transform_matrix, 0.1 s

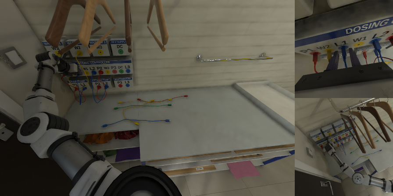R 937 414 273, 72 0 -70, 0 -100 0, 32. Base. Camera 253 -9 607, 74 -8 -67, -11 -99 0
matrix: 0.695 -0.001 0.719 0.937 -0.001 -1.000 -0.001 0.414 0.719 0.000 -0.695 0.273; gripper: 0.032
base: 0.000 0.000 0.000

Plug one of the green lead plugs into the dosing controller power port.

matrix: 0.696 -0.001 0.718 0.936 -0.001 -1.000 0.000 0.414 0.718 -0.001 -0.696 0.274
